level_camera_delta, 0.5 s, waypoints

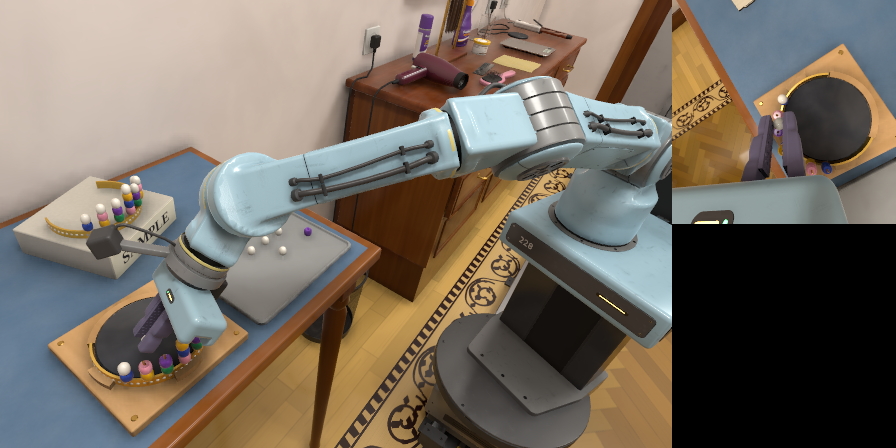R -172 413 307, -54 77 -34, -53 0 85, 12. Camera 1289, 6 61 79, 99 -10 0

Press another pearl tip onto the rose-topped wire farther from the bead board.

R496506492500499500495
